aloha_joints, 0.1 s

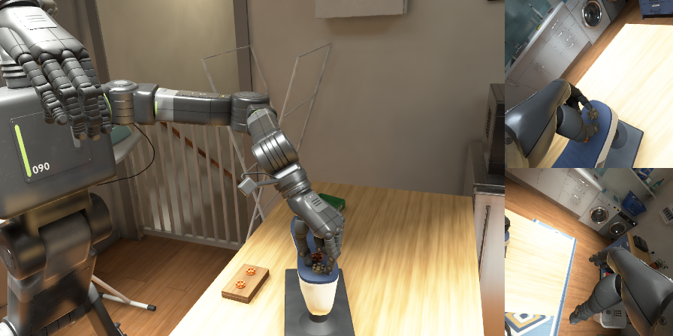R joints 116 37 -72 96 -97 103 -123, 441 -152 1359, 0 0 -100, 100 0 0, 96, tips 15 -12 123, 21 106 124, 4 106 125, -13 107 122, -28 104 102. L joints 81 37 -85 84 56 -63 49, 589 182 1017, -1 1 -100, -100 7 1, 14, tips 15 -26 124, 15 -68 125, 7 -42 71, -10 -40 62, -22 -40 56. Torso joints 381. Base. Camera 949 -421 1480, -60 72 -35, 78 62 -6
[1.406, 0.650, -1.492, 1.459, 0.978, -1.096, 0.859, 0.15, 0.015, -0.026, 0.124, 0.015, -0.068, 0.125, 0.007, -0.042, 0.071, -0.010, -0.040, 0.062, -0.022, -0.040, 0.056, 2.032, 0.644, -1.252, 1.673, -1.690, 1.797, -2.148, 1.00, 0.015, -0.012, 0.123, 0.021, 0.106, 0.124, 0.004, 0.106, 0.125, -0.013, 0.107, 0.122, -0.028, 0.104, 0.102, 0.381, 0.000, 0.000, 0.000]

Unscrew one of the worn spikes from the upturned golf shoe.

[1.417, 0.689, -1.499, 1.376, 1.290, -0.905, 0.289, 0.15, 0.015, -0.026, 0.124, 0.016, -0.067, 0.125, 0.007, -0.043, 0.073, -0.010, -0.040, 0.064, -0.021, -0.040, 0.058, 2.034, 0.642, -1.251, 1.670, -1.690, 1.798, -2.149, 1.00, 0.015, -0.012, 0.123, 0.021, 0.106, 0.124, 0.004, 0.106, 0.125, -0.013, 0.107, 0.122, -0.028, 0.104, 0.102, 0.380, 0.000, 0.000, 0.000]
